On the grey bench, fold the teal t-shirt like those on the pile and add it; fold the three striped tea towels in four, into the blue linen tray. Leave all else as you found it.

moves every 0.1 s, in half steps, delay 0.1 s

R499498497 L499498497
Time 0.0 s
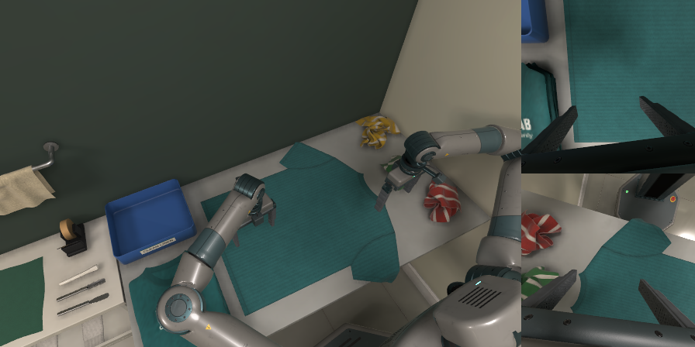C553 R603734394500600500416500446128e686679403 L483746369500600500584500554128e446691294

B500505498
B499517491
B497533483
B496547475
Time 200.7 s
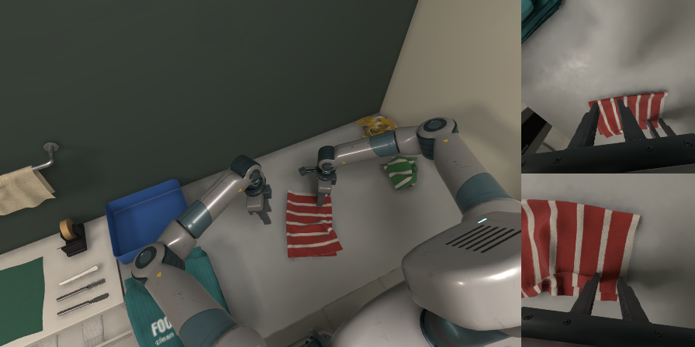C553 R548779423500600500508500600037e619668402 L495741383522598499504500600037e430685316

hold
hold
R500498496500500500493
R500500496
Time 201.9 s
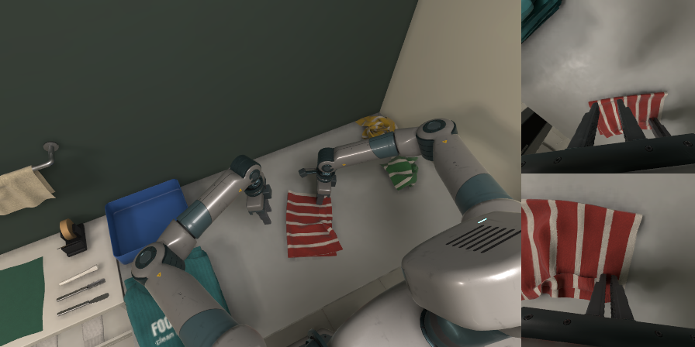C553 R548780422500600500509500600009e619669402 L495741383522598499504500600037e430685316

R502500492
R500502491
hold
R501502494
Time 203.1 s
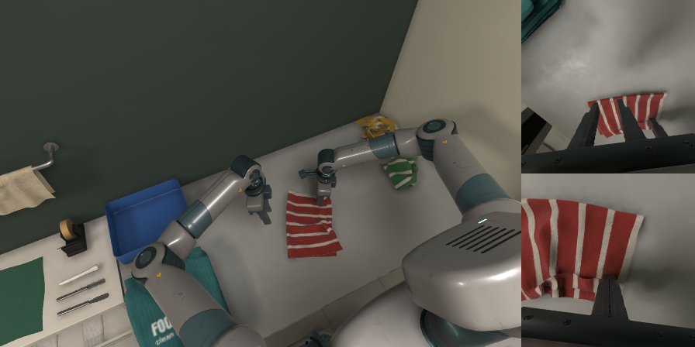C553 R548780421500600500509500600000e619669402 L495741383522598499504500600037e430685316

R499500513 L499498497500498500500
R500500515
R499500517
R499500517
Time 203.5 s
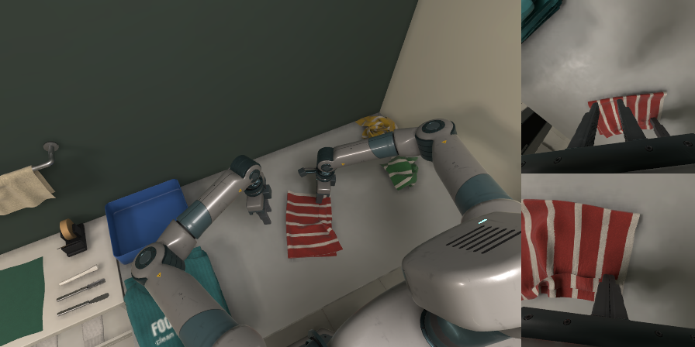C553 R548780423500600500509500600000e618669402 L495741383522598499503500600037e430685315

R498500519
R497500516
R498500514
R497500512
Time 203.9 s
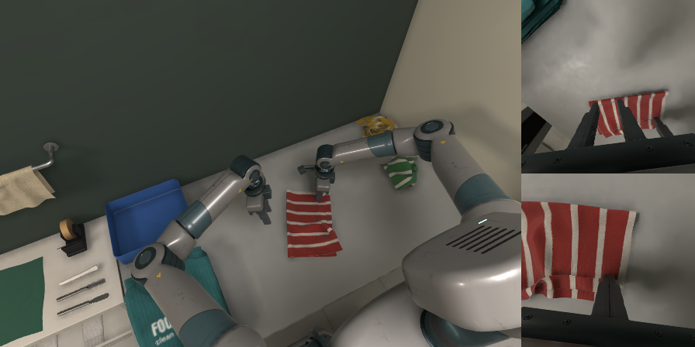C553 R547780426500600500509500600000e617669402 L495741383522598499503500600037e430685315

R498500510
hold
hold
hold
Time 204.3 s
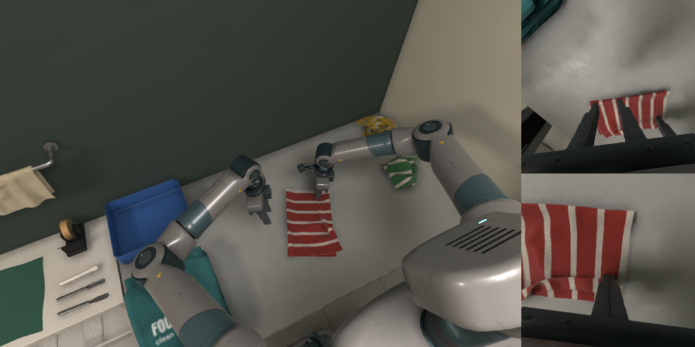C553 R547780428500600499509501600000e616669402 L495741383522598499503500600037e430685315

hold
R501486498502500501507
R501468498502500501515
R500442496503498504500
R500420491502496510509 L501498498
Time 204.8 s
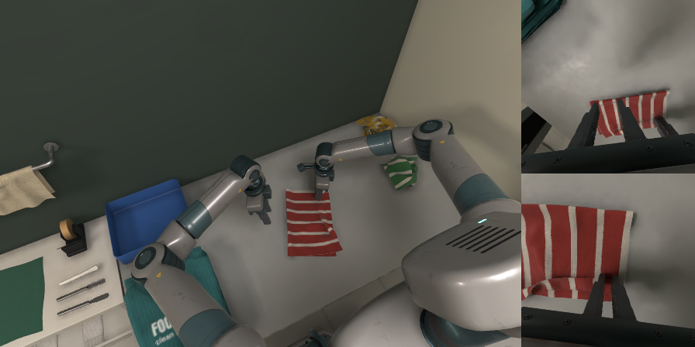C553 R547779428500600500509500600015e617668402 L495741383522598499503500600037e430685315

R507412477501496516500
R512414461500496520507
R519424445499496522500
R522434433501496522506
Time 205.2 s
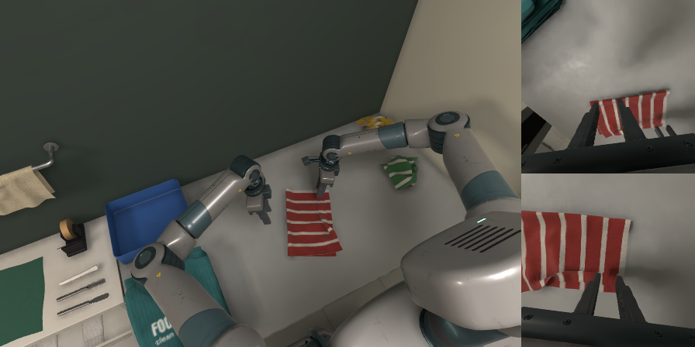C553 R548767425493600501507499600031e626662402 L495741383522598499503500600037e430685315

R527446424500496520500
R527454422500496518503e583480479
R526464430500496515500
R521474441499496513500
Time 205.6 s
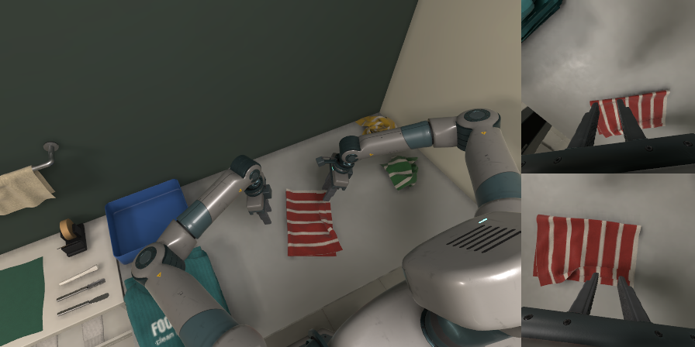C553 R552757415481598501505499600040e641658399 L496741383522598499503500600037e430685315

R513486462
R506492478
hold
R500498496500500500500
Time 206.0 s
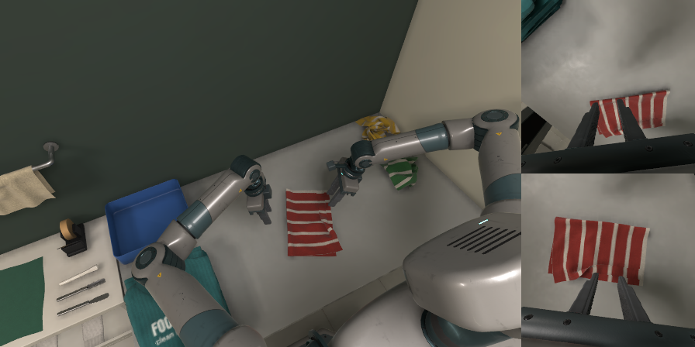C553 R554754408476597501503500600040e649656397 L496741383522598499503500600037e430685316

hold
hold
hold
R499498497498508499500 L507500494504508502500
R499498497497514496503 L512502493505514503500
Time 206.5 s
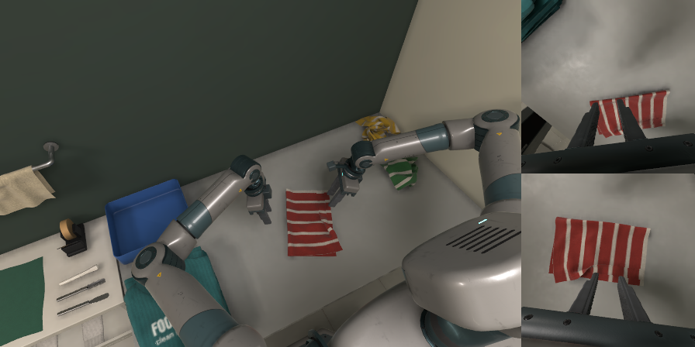C553 R555754407476597501503500600040e649656397 L496741383522598499503500600037e430685316

R499496497495526496500 L525504490512526503500
R500496496494534495500 L533506487514534504500
R501496494494540495500 L538508485517540506500
R500496491492542494503 L543510485516542508500
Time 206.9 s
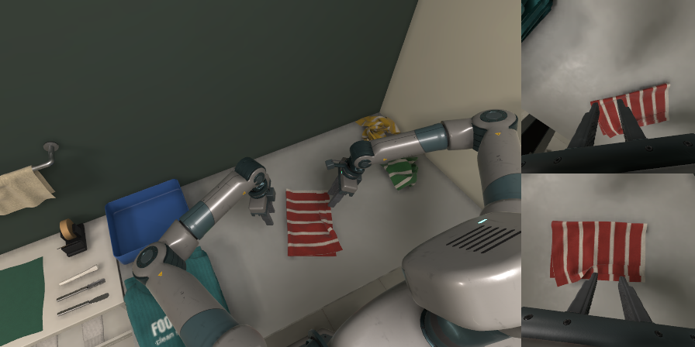C553 R555754407478597501514502599043e648657397 L499742382520598502514495599037e430685316

R501496489493542492500 L543512485516542508500
R501496489493544492500 L544514485516542508500
R501498489493544492500e481502507 L544516485517542506500
R499498488492544494503e481500507 L545516484517542506503
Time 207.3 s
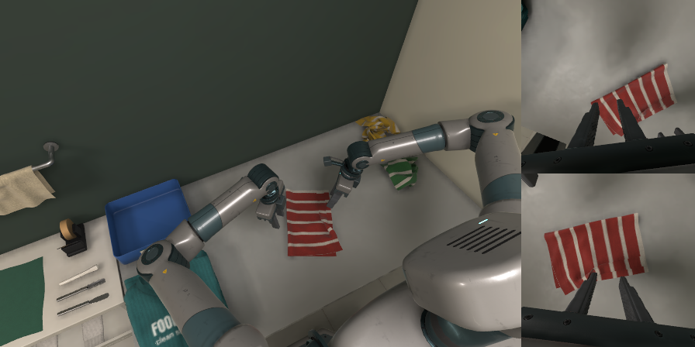C553 R555754406482598502537506593046e647658398 L505744380517598506537488592037e432686317

R500498487492542494500 L546516482517542506500
R498498486492542494500 L547516484516542508500
R499498484493542492500 L548518483516542508500
R499498484494544493503 L550520483514542509500
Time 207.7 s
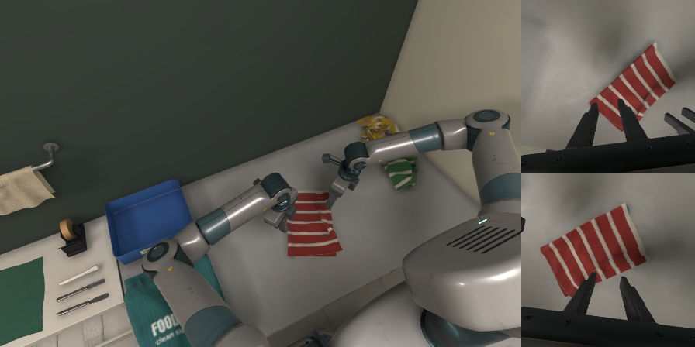C553 R555754405485599501559508581049e644658398 L513747378515598512558481579040e435687319

R500500482494544493500 L551520482513542510500
R500502480496544494500 L552520483509542513500
R500504476496544494500 L556520480508542515500
R501506474498544495503 L558522479508542515500
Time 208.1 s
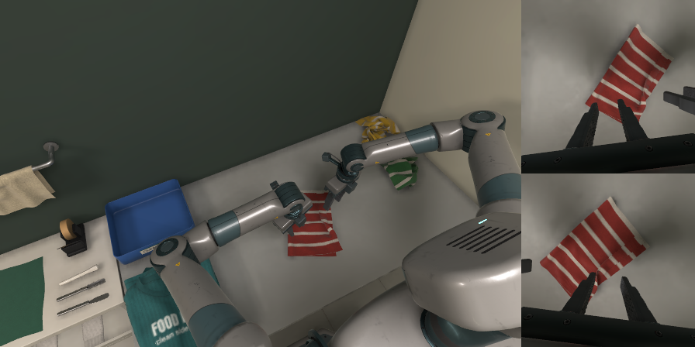C553 R555754402489599501577508563052e642659399 L521750375513598516576480562040e439688322

R500506471498544495500 L558522479508542515500
R499508469498544495500e483512503 L558524479508542515500
R498512466498544495500e476512504 L558526479508542515500
R501516465497544492503e479516503 L558530479508542515500
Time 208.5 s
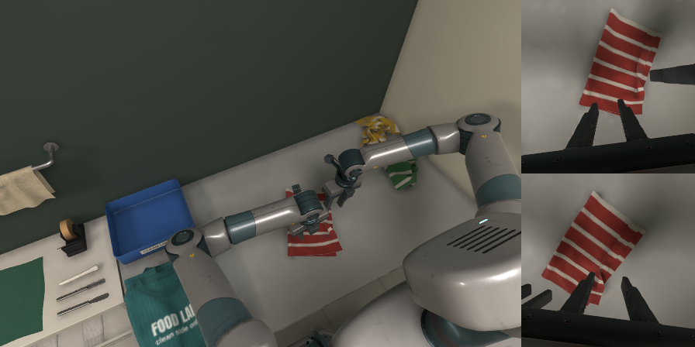C553 R555755398492600502590506543055e641661399 L531754372508598517590485541040e447689328

R502518463497544492500e479522501 L555534482508542515500e554512525
R501520461496544494500e480526500 L552538483508542515500
R501522461498544495500 L550542483508542515500
R501526461498542495500 L545546484508542515500
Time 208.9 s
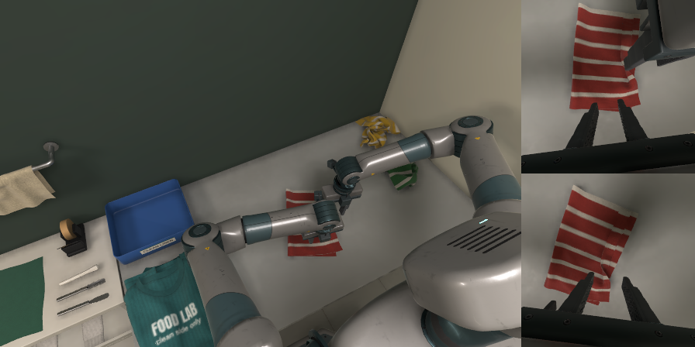C553 R555758393497600501598503519058e638664399 L540760370504598520598492518040e455690332

R503536461498536495500 L538560485507536512500
R502548463498526495500 L533572487505526509500
R503554466499516497500 L523574489505516504500
R503550475 L515564492
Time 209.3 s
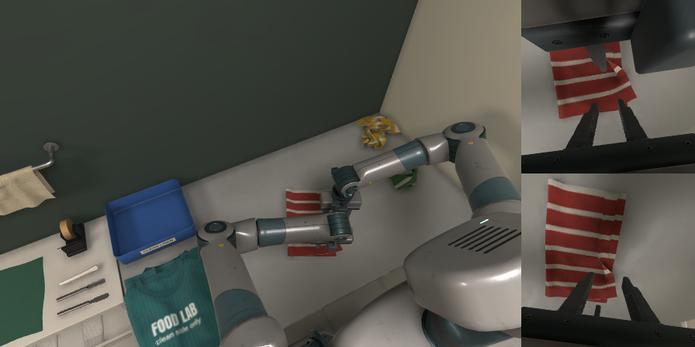C553 R556764387500600500600500498058e635670399 L547769368502597524600499497040e463692334

R501534483 L507542494
L504522495500500500500
hold
hold
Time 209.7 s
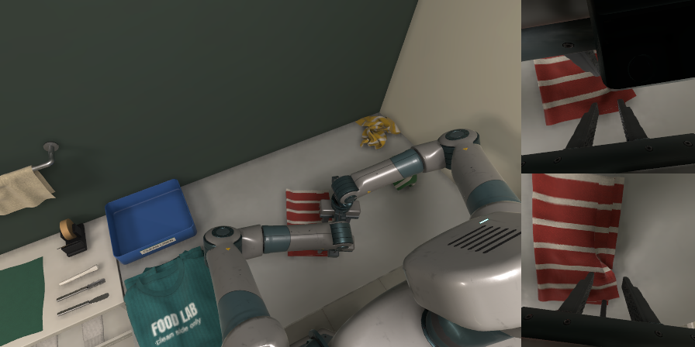C553 R556771384500600500600500495058e634675397 L549777367502597525600500494040e466697333

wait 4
L496496498
hold
hold
hold
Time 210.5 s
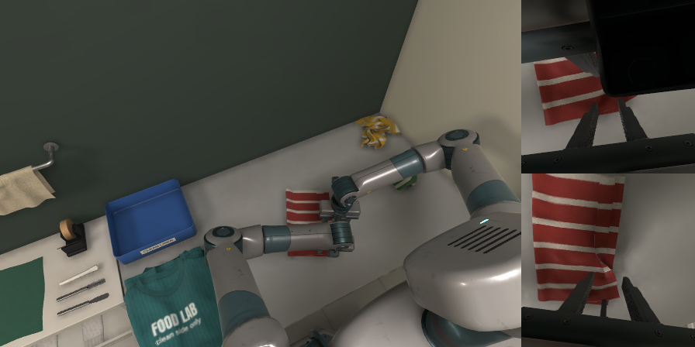C553 R556771384500600500600500495058e634675397 L548778367501597524600500494040e466697333

hold
L501502498
L500508500
L499514502
L499514502
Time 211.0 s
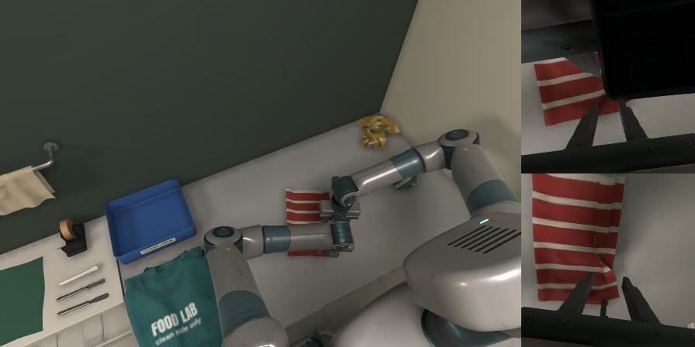C553 R556771384500600500600500495058e634675397 L548778367501597524600500495040e466697333

L499512502
L500510500
L500508500500500500497
L499506497500500500509
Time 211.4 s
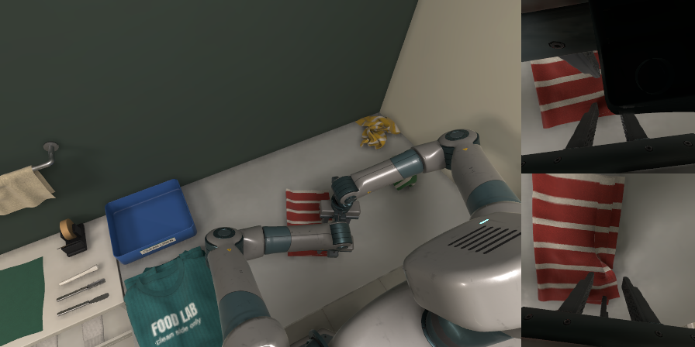C553 R556771384500600500600500495058e634675397 L549780368501597524600500495040e467698333

hold
L499504497
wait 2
R499504497
R499512497 L499502497
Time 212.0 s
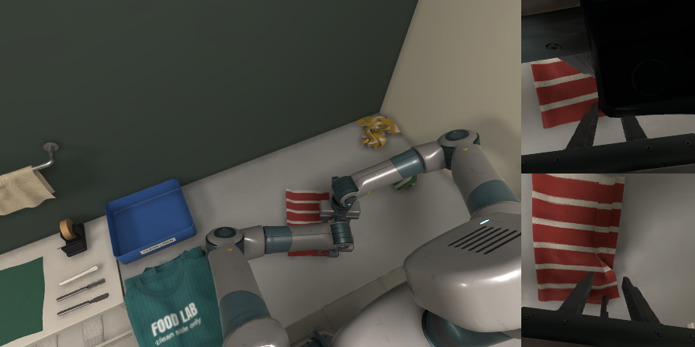C553 R556771384500600500600500495058e634675397 L549780368501597524600501495039e467697333

R499522497
R500530500
R501532503e495512497
R506530507
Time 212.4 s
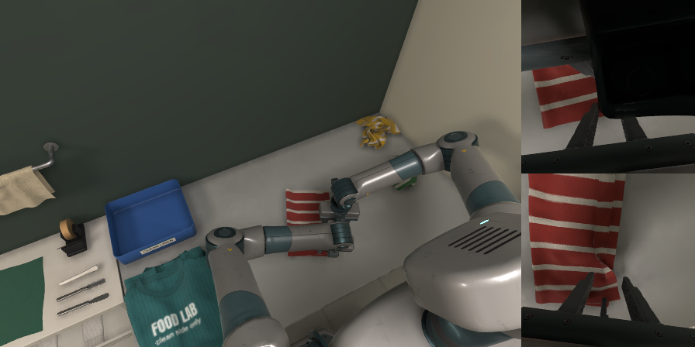C553 R556774384500600500600500495058e634676397 L549780368501597524600500495039e467697333

R511520514
R517510521
R518504528500500500500
R519500531
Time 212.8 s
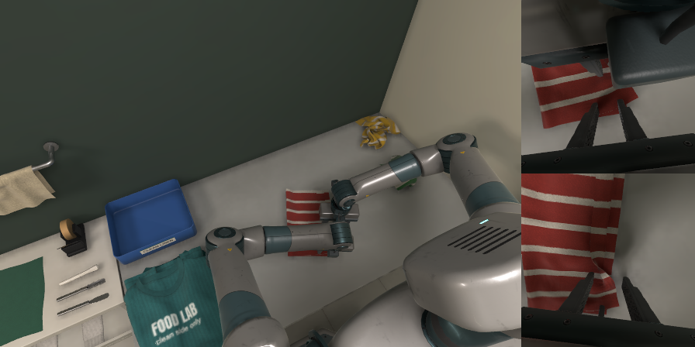C553 R557778386500600500600500495058e635677396 L549780368501597524600500495039e467697333

R515498534
R512498536
R507498536 L499504497
R505498536
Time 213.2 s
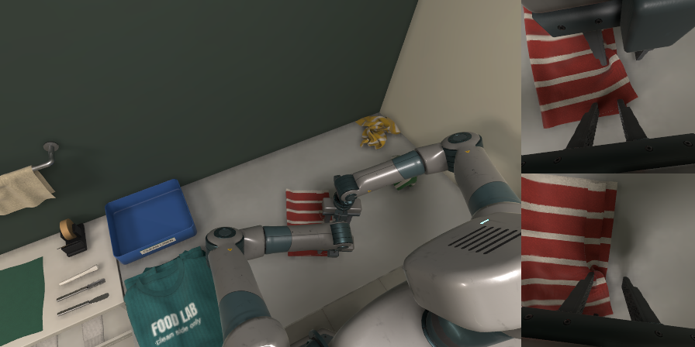C553 R560778392500600500600500495058e637676396 L549780368501597524600500495039e467697333

R505498537
R505498537
R505498537 L499502497
R505498537
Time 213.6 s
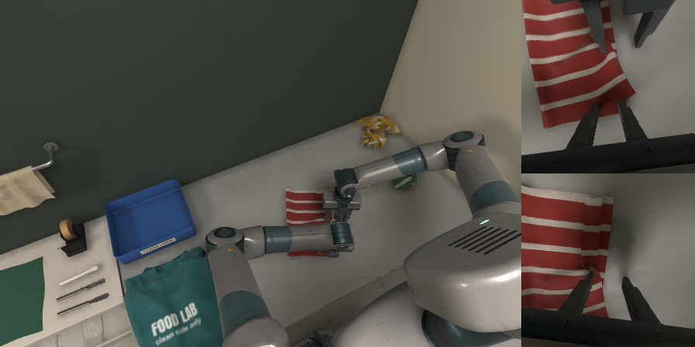C553 R561778398500600500600500495058e638675396 L549780368501597524600500495039e467697333

R505498537e493490506
R503496537
R501496531
R500496524
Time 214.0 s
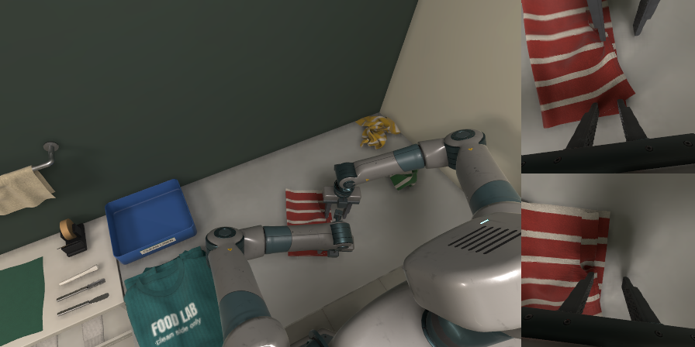C553 R562778404500600500600500495058e638674397 L549780368501597524600500495039e467697333

R500498513
L499504497
hold
hold
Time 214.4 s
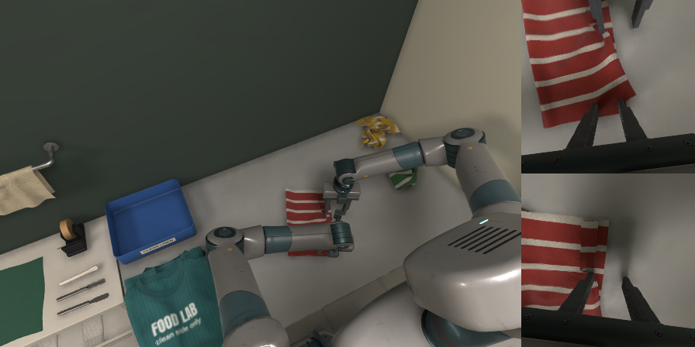C553 R562778408500600500600500495058e637673397 L549780368501597524600500495039e467698333

R500498504 L499502497
R500498513
R502498525
R501498531 L499504497
R501498536
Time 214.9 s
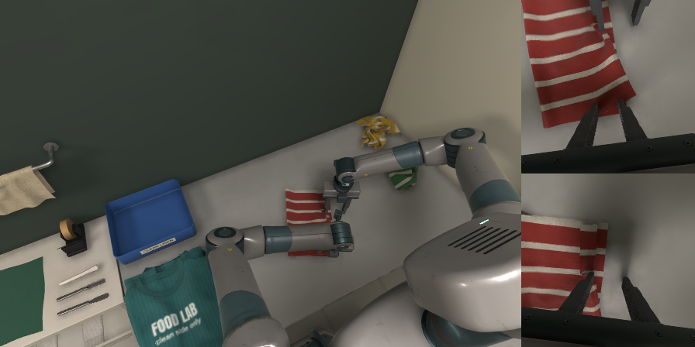C553 R562778410500600500600500495058e637673397 L549780368501597524600500495039e467697333

R503498537
R502498538 L497502496
R504498539
R501498540 L499504497
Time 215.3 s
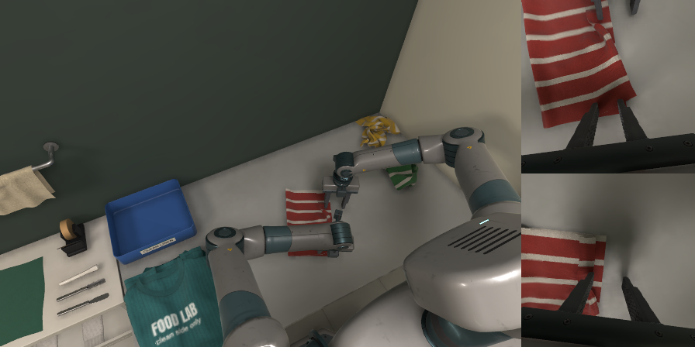C553 R563778416500600500600500495058e636673397 L549780368501597524600500495039e467697333

R502498538
R499498539
R499498539 L499502497
R497498540
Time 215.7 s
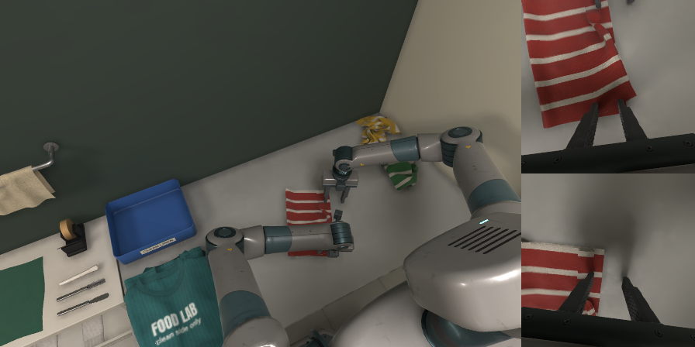C553 R563778422500600500600500495058e635672398 L549780368501597524600500495039e467697333

R495496540
R496496538 L499504497
R500496538
R505498537
